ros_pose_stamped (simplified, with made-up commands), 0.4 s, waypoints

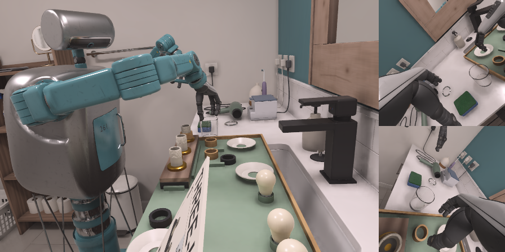R 511 79 141, 0 0 -100, 60 80 0, 59, tips 15 9 125, 24 84 125, 6 84 126. L 428 333 227, 0 0 -100, -100 0 0, 96, tips 15 12 123, 21 -106 124, 4 -106 125. Base. Camera 567 -836 368, -14 95 -28, 99 11 -9
right_pose: {position: {x: 0.5114, y: 0.0792, z: 0.1412}, orientation: {x: -0.318, y: -0.948, z: 0.002, w: 0.001}}
right_gripper: {position: 0.0593}
right_thumb: {thumb_x: 0.0147, thumb_y: 0.0094, thumb_z: 0.1246}
right_index: {index_x: 0.0240, index_y: 0.0836, index_z: 0.1254}
right_middle: {middle_x: 0.0063, middle_y: 0.0837, middle_z: 0.1257}
left_pose: {position: {x: 0.4280, y: 0.3332, z: 0.2269}, orientation: {x: -0.707, y: 0.707, z: 0.000, w: 0.000}}
left_gripper: {position: 0.0960}
left_thumb: {thumb_x: 0.0152, thumb_y: 0.0120, thumb_z: 0.1231}
left_index: {index_x: 0.0212, index_y: -0.1057, index_z: 0.1242}
left_middle: {middle_x: 0.0041, middle_y: -0.1062, middle_z: 0.1253}
base: {forward: 0.0000, left: 0.0000, turn_left: 0.000}

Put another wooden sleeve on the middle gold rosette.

right_pose: {position: {x: 0.5131, y: 0.0790, z: 0.0366}, orientation: {x: -0.279, y: -0.960, z: 0.001, w: 0.001}}
right_gripper: {position: 0.0596}
right_thumb: {thumb_x: 0.0148, thumb_y: 0.0090, thumb_z: 0.1246}
right_index: {index_x: 0.0239, index_y: 0.0839, index_z: 0.1254}
right_middle: {middle_x: 0.0062, middle_y: 0.0839, middle_z: 0.1258}
left_pose: {position: {x: 0.4281, y: 0.3332, z: 0.2266}, orientation: {x: -0.707, y: 0.707, z: 0.000, w: 0.000}}
